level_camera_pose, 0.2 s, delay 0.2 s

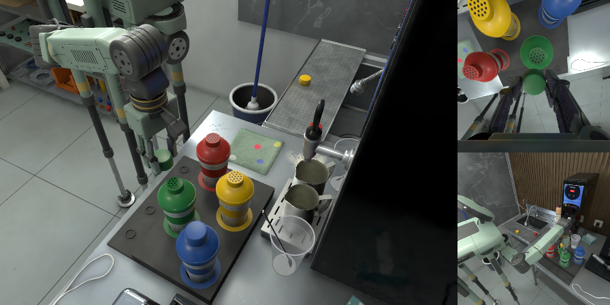R -141 535 488, 0 100 1, -68 1 -73, 43. Base. Camera 1578, 0 73 68, 100 0 0
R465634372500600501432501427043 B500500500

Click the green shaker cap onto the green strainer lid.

R464636370500600500432500427034
